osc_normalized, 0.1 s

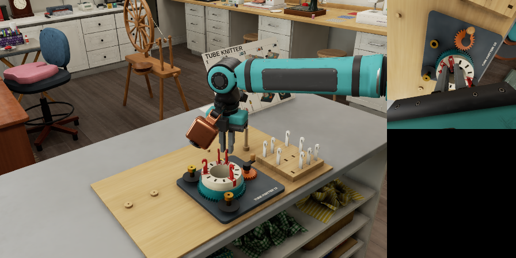R 577 218 132, 0 0 -100, -89 -45 0, 13. Camera -82 839 674, 71 -54 -46, -63 -78 -5

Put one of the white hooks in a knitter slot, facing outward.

[-0.001, -0.006, 0.031, -0.001, 0.001, -0.072, 0.76]
